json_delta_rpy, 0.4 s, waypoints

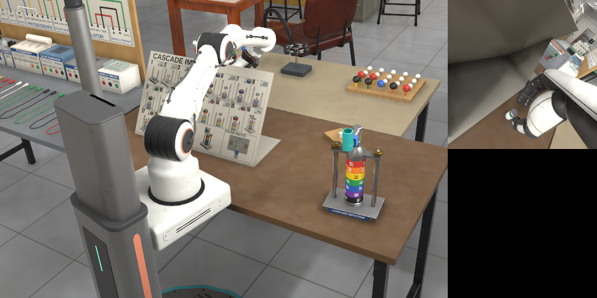R 643 350 92, -1 0 -100, -59 81 0, 35, tips 22 38 176, 33 94 178, 9 95 178, -14 57 94, -31 56 85. Base. Camera -731 -1100 1083, 57 63 -52, 71 -70 -7

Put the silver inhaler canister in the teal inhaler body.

{"arm": {"position": {"x": -1.1, "y": -1.3, "z": -22.3}, "rotation": {"roll": -0.4, "pitch": -0.4, "yaw": -0.6}, "grip": 0.24, "thumb": {"thumb_x": 0.0, "thumb_y": 2.0, "thumb_z": 0.0}, "index": {"index_x": 0.0, "index_y": -2.0, "index_z": 0.0}, "middle": {"middle_x": 0.0, "middle_y": -2.0, "middle_z": 0.0}, "ring": {"ring_x": 0.0, "ring_y": 0.0, "ring_z": 0.1}, "little": {"little_x": 0.2, "little_y": 0.2, "little_z": 0.3}}, "base": {"forward": 0.0, "left": 0.1, "turn_left": 0.0}}
